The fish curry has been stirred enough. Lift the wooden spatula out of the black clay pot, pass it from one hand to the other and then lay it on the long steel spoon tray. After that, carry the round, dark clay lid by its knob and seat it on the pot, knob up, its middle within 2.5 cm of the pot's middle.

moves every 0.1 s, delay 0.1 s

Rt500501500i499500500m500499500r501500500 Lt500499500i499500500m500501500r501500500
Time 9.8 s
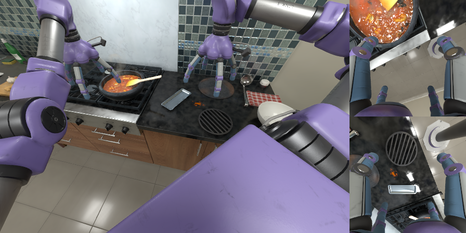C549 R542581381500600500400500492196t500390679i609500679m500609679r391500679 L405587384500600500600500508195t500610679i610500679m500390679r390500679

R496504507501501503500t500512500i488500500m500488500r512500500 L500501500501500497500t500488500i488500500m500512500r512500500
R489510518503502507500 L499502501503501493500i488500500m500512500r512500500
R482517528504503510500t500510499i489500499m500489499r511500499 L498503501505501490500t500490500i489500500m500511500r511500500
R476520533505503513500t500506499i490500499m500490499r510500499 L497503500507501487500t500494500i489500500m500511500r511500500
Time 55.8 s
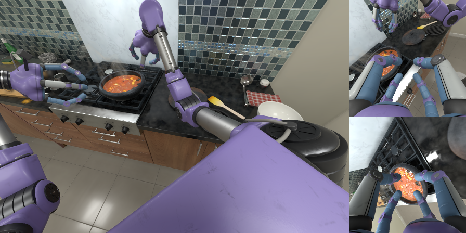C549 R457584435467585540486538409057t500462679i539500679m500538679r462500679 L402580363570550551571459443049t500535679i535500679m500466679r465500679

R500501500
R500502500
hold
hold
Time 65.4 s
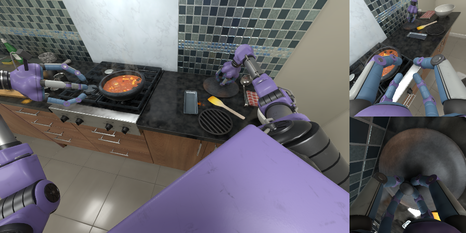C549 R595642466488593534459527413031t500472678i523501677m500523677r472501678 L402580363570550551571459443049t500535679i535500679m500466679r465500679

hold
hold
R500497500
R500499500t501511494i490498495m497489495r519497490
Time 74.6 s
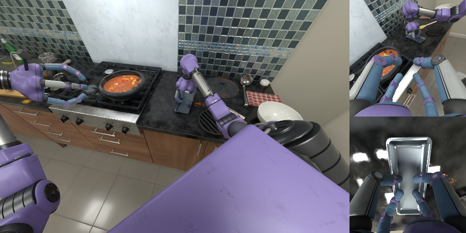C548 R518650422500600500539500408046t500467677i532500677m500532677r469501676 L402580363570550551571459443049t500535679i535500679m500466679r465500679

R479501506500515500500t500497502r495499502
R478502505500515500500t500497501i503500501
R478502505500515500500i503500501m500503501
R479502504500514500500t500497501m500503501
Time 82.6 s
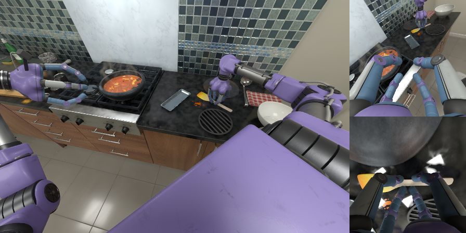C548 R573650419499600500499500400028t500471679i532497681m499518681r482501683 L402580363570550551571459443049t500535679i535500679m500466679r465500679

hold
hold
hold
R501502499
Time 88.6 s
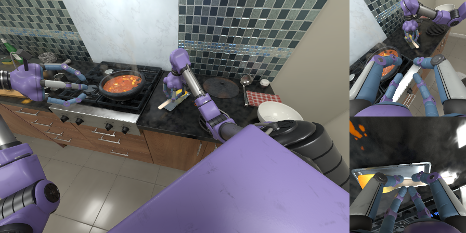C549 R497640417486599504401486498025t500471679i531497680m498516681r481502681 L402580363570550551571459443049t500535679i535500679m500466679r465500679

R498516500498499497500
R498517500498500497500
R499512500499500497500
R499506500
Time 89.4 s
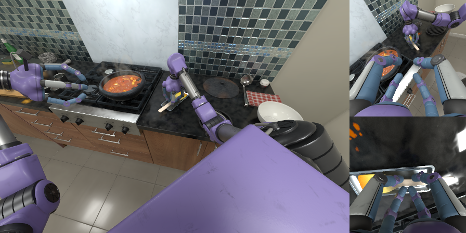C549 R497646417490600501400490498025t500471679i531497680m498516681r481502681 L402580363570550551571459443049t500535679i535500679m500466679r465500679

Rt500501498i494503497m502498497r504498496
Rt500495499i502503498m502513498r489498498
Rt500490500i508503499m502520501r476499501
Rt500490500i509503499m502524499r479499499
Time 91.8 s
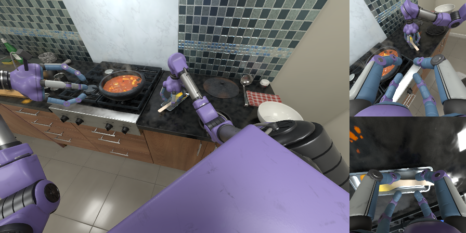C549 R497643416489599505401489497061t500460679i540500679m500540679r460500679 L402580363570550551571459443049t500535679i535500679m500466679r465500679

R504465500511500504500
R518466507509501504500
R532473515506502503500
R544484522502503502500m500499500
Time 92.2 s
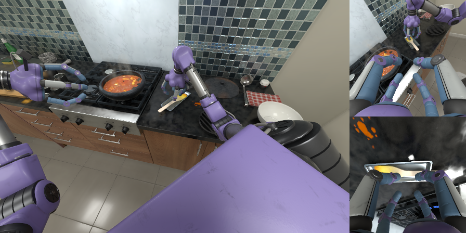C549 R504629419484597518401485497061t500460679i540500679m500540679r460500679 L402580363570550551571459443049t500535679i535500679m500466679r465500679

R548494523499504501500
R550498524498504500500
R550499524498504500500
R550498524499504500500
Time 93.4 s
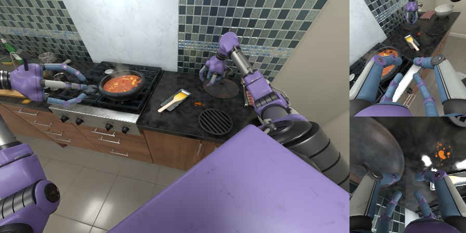C549 R567628449484597518403482514060t500460679i540500679m500539679r460500679 L402580363570550551571459443049t500535679i535500679m500466679r465500679

R550504523504504501500
R549504523504504501500
R547503523504504501500
R540503520504503501500
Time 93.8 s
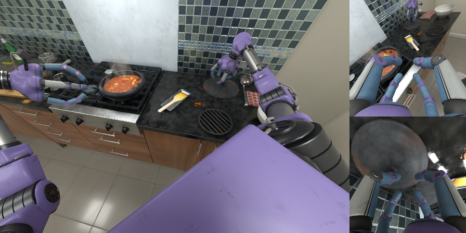C549 R588629459483596523404479518060t500460679i540500679m500539679r460500679 L402580363570550551571459443049t500535679i535500679m500466679r465500679

R531503516503503500500
R518502509502502499500
hold
hold
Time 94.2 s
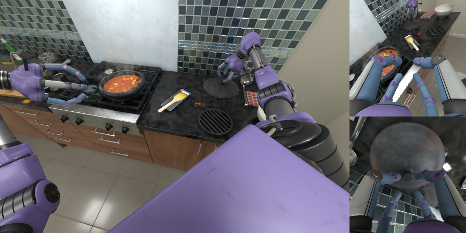C549 R597630464483595526405478520060t500460679i540500679m500539679r460500679 L402580363570550551571459443049t500535679i535500679m500466679r465500679

hold
hold
hold
hold
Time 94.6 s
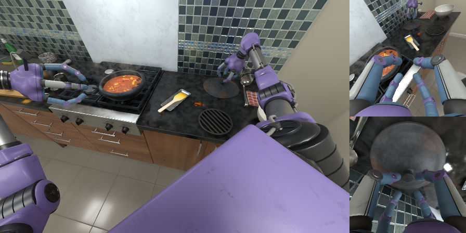C549 R597630464484595526404478520060t500460679i540500679m500539679r460500679 L402580363570550551571459443049t500535679i535500679m500466679r465500679

R499500501
hold
hold
hold
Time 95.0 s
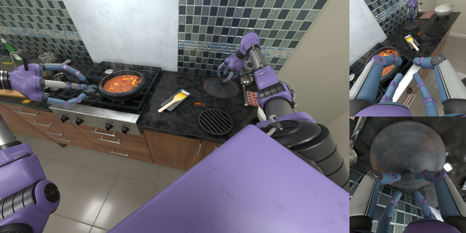C549 R597630464484595526404478520060t500460679i540500679m500539679r460500679 L402580363570550551571459443049t500535679i535500679m500466679r465500679

R499509502499500499500
R498519503497500498500
R497524503
R498522502498500499500
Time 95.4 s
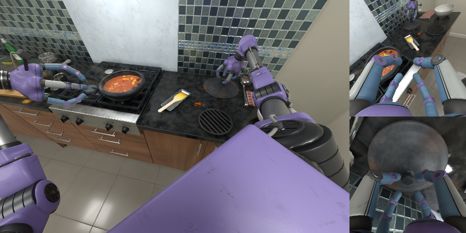C549 R596636465485596523404480520060t500460679i540500679m500539679r460500679 L402580363570550551571459443049t500535679i535500679m500466679r465500679

R499519501
R499514502
R500508501
hold
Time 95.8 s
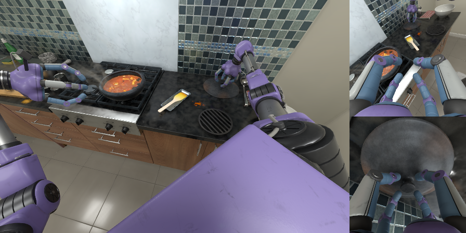C548 R596642465486596522404481520059t500461678i540500679m500539679r460500679 L402580363570550551571459443049t500535679i535500679m500466679r465500679

hold
Rt500504500i495500500m500495500r504500500
hold
Ri495500500m500495500r504500500
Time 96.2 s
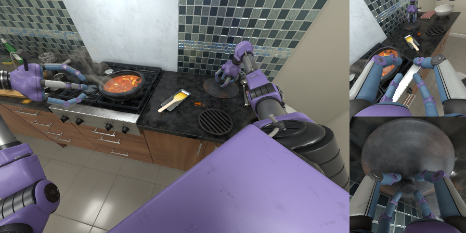C549 R596642465486596522404481521053t500464678i537500679m500536679r462500679 L402580363570550551571459443049t500535679i535500679m500466679r465500679

Rt500504501i495500500m500495500r505500500
Ri495500500m500495500
Rt500504500i495500500m500499500r505500500
Rt500505500i495500500r505500500
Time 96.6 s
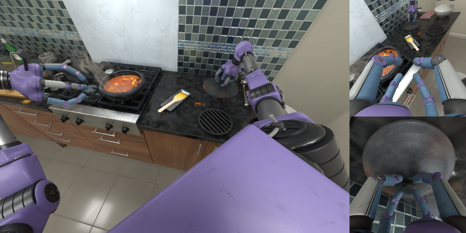C549 R596642465486596522404481520046t500468679i531500679m500533680r467500679 L402580363570550551571459443049t500535679i535500679m500466679r465500679

Rt500505500i495500500r505500500
Rt500505500i495500500r505500500
Rt500505500i495500500r505500500
Rt500505500i500500499r500499500
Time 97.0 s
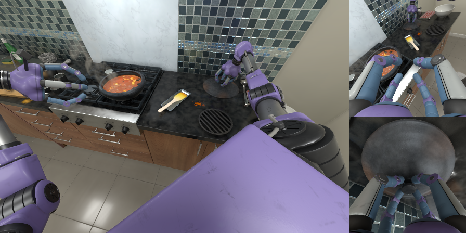C549 R596642465486596522404481521040t500474679i528500680m500533679r471500679 L402580363570550551571459443049t500535679i535500679m500466679r465500679

Rt500505500i500500499
Rt500505497i490500495m500491496r510500495
Rt500508494i482499492m500484493r517500492
Rt500509494i481499491m500482492r517500492
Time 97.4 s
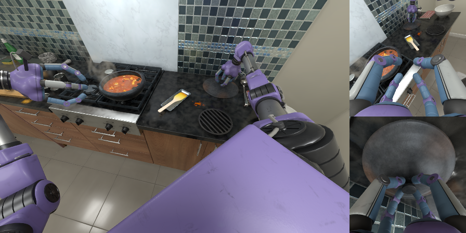C549 R596642465486596522404481521036t500477678i526500678m500532678r473500678 L402580363570550551571459443049t500535679i535500679m500466679r465500679

Ri483500492m500484493
Ri484501493
Rr515502493
hold
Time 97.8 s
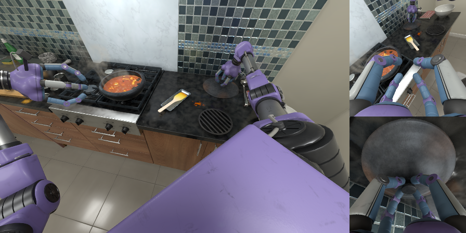C549 R596643465486596522404481520035t500477678i525499679m500531678r473499678 L402580363570550551571459443049t500535679i535500679m500466679r465500679

hold
hold
R500498499
R501497499
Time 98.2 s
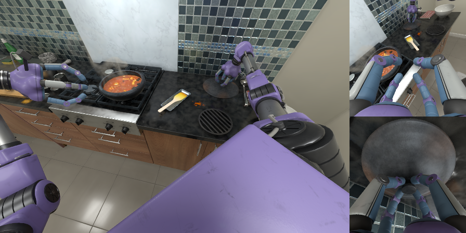C549 R596642465486596522404481521035t500477678i525499679m500531678r473499678 L402580363570550551571459443049t500535679i535500679m500466679r465500679

hold
Rt500510495i483502492m500484493r517502493
Rt500511494i481502490m500482492r519502491
Rt500513494i479502489m500480491r521502490
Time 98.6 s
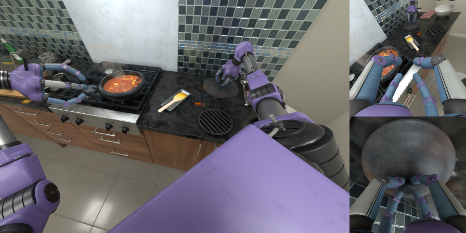C549 R596642465486596522404481521035t500477678i525499679m501531678r474499679 L402580363570550551571459443049t500535679i535500679m500466679r465500679

R498494499t500513493i478502488m499479490r521502489
R496487499
R492478498
R486471498
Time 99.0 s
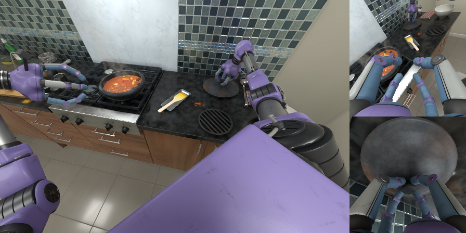C549 R594638465486596522404481521034t500478677i524500678m501531678r474499679 L402580363570550551571459443049t500535679i535500679m500466679r465500679

R475467495500499500500
R462469493
R453473492501499501500
R448478492i480502490m499478489r522502488
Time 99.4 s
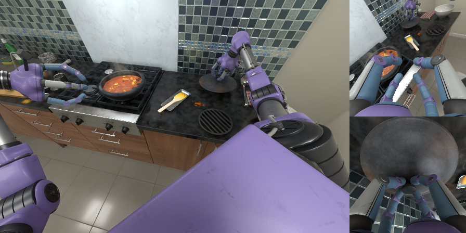C549 R580627462486596523404481520034t500478677i524500678m501531678r474499679 L402580363570550551571459443049t500535679i535500679m500466679r465500679

R447480491500498501500
R446480491
R447480491500498501500
R447480491
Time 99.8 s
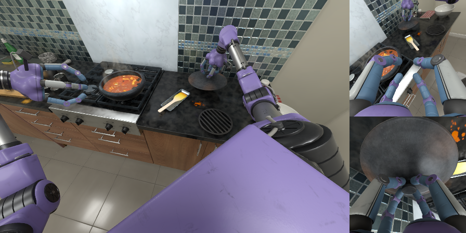C549 R557619459485596524403481517034t500478677i523500678m500531678r474500678 L402580363570550551571459443049t500535679i535500679m500466679r465500679

R447480491500498501500
R447479492
R448480492500499501500
R448480491500499501500
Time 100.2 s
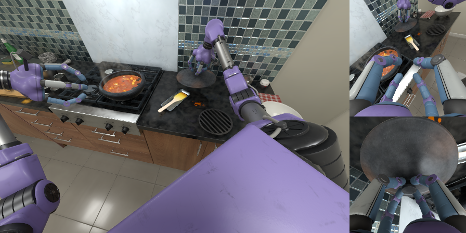C549 R535612455484596524403480516034t500478677i523500678m500531678r474499678 L402580363570550551571459443049t500535679i535500679m500466679r465500679

R447480491501498501500i481502490m498477489r522503488
R447480491
R447480491500498501500
R448480491
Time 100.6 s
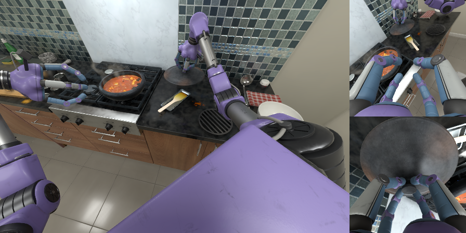C549 R513604452482595524403479513034t500478677i523500678m500531679r474500678 L402580363570550551571459443049t500535679i535500679m500466679r465500679

R448481491500499501500
R447484491501499501500
R446487491
R445490491501498500500
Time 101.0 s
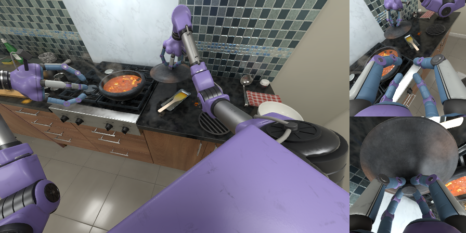C549 R490598448481595525403478512034t500478677i523500678m500531679r474500678 L402580363570550551571459443049t500535679i535500679m500466679r465500679

R445493491m498477488r523504488
R445497490501498501500
R445499490
R445499491501499501500
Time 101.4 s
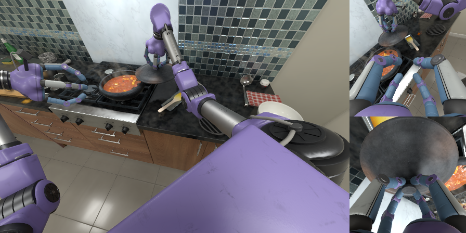C549 R467598444481595525403478509034t500478677i523500678m500531679r474500679 L402580363570550551571459443049t500535679i535500679m500466679r465500679

R445499491501499501500
R445499491t500511495i482502491
R446499490501498501500
R445499490
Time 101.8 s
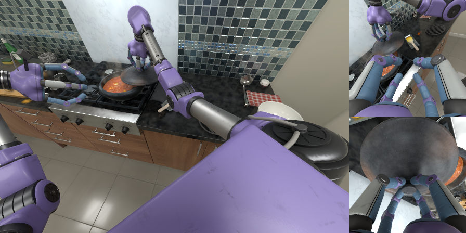C549 R443598440480595525403477507034t500478678i524500678m500531679r474500679 L402580363570550551571459443049t500535679i535500679m500466679r465500679

R446499491501499502500
R446499491501499502500
R451499492
R458498493501499501500
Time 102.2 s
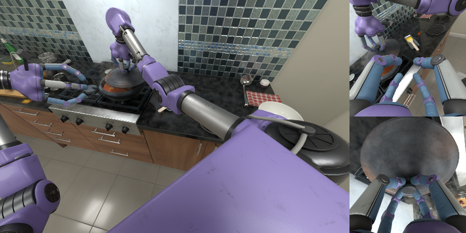C549 R421600437479594525403477506034t500478678i524500678m500532679r474500679 L402580363570550551571459443049t500535679i535500679m500466679r465500679

R472497496r523505487
R488497499
R498497500501500501500
hold
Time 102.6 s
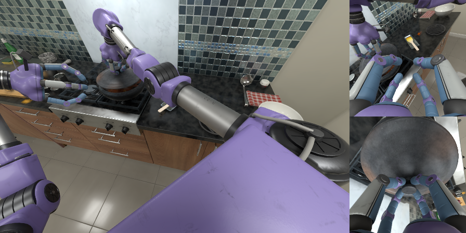C549 R413600435479594526403477505034t500479678i524500678m500532679r474500679 L402580363570550551571459443049t500535679i535500679m500466679r465500679

R501497500
R501498500500500501500
hold
hold
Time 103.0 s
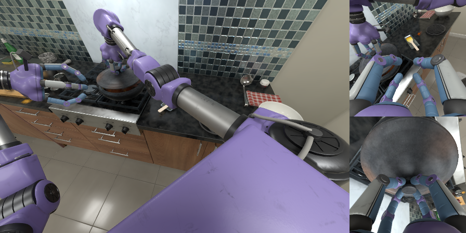C549 R413600436478594526403476505034t500479678i524500678m500532679r474500679 L402580363570550551571459443049t500535679i535500679m500466679r465500679

R501504501500500500500
R501511501
R501513501500500499500
R500507501
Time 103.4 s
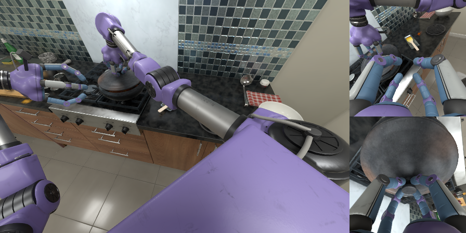C549 R414604436478594526403476505034t500479678i524500678m500532679r474500679 L402580363570550551571459443049t500535679i535500679m500466679r465500679

R501505500t500510494i482503491m497476487r524504486
R501505499
R500503499
hold
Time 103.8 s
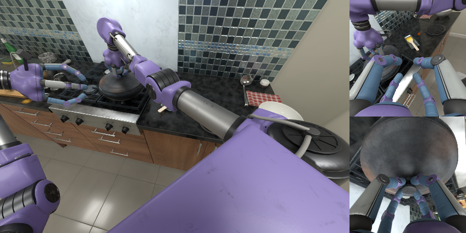C549 R414607436479594526403477505034t500478677i524500678m500531679r474500679 L402580363570550551571459443049t500535679i535500679m500466679r465500679

hold
hold
R500499500t500507496i487502494m497482491r518504490
Rt500502499i495501498m499494497r506501497
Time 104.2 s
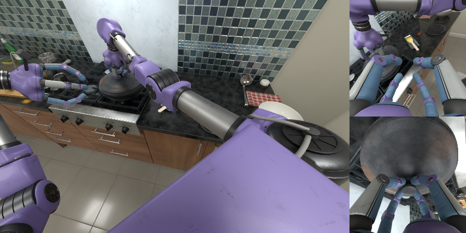C549 R414607436479594526403477505034t500478677i524500678m500532679r474500679 L402580363570550551571459443049t500535679i535500679m500466679r465500679

Rt500499500i501500500m500501500r499500500
R501498500t500497500i503500500m500503500r497500500
Rt500495500i505500500m500504500r496500500
Rt500485499i519500499m500516499r484500499
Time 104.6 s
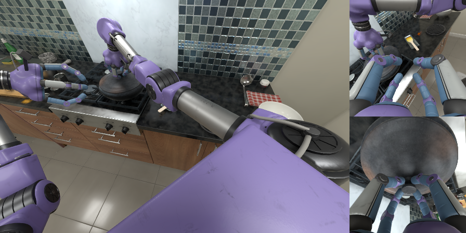C549 R414607436478594526403476505041t500474678i528500679m500535679r471500679 L402580363570550551571459443049t500535679i535500679m500466679r465500679

Rt500477501i525500499m500518500r482500500
Rt500483501i524500499m500511500r486500500
Rt500489501i519501499m500501500
Rt500494501i512501500
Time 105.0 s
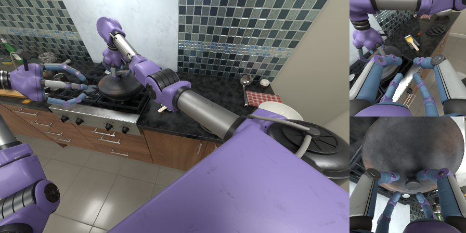C548 R414606436478594526403476505074t500455678i551500677m501549679r454500679 L402580363570550551571459443049t500535679i535500679m500466679r465500679

Rt500497501i509500501m499499500r501500500
R500503500t500503500i496500501m499496498r506500498
Rt500508498i488500499m500490496r512500496
R500503500t500511496i482500497m500485495r516500494
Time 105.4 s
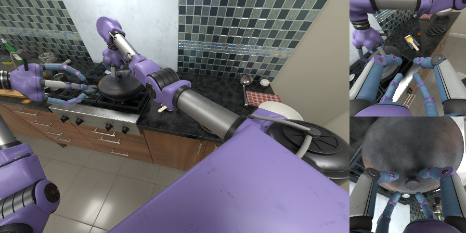C549 R414606436478594526403476505067t500457677i550500677m500544677r459500677 L402580363570550551571459443049t500535679i535500679m500466679r465500679

Rt500507498i486500498m500489497r510500497
R500500500t500492503i503499503m500508504r489500504
R500499500i507499504
Ri507500504
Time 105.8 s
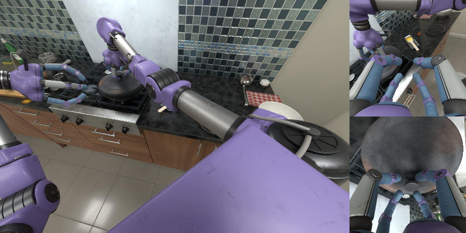C549 R414606436478594526403476505066t500457678i544500678m500543678r458500678 L402580363570550551571459443049t500535679i535500679m500466679r465500679

R501500500t500495501i505500502m500504501
Rt500496501
R500501500i504500501
Rt500497501
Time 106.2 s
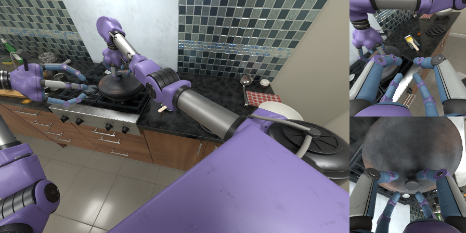C549 R414606436478594526403476505073t500454679i546500679m500546679r454500679 L402580363570550551571459443049t500535679i535500679m500466679r465500679

R500500500i504500501
hold
hold
hold
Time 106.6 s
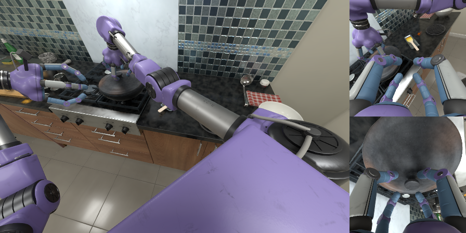C549 R414605436478594526403477505075t500452679i548500680m500546679r454500679 L402580363570550551571459443049t500535679i535500679m500466679r465500679

R500501502t500499500i502500500
R499501504
R499501505i501499500
R499500506t500501500i499500500
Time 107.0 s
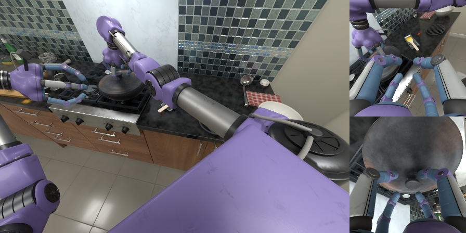C548 R414605437479594526403477505075t500452679i550500679m500546679r454500679 L402580363570550551571459443049t500535679i535500679m500466679r465500679

R499501506
R499501506i498500500
R500500504i497500500
Ri496500499
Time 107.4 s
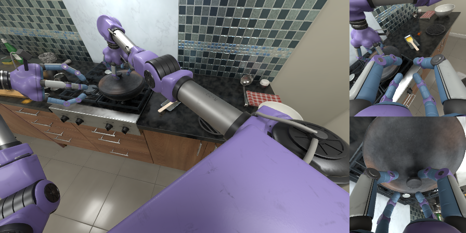C549 R414605439479594525403477505074t500453679i549500679m500546679r454500679 L402580363570550551571459443049t500535679i535500679m500466679r465500679

Ri497499499
hold
Ri497499499
hold
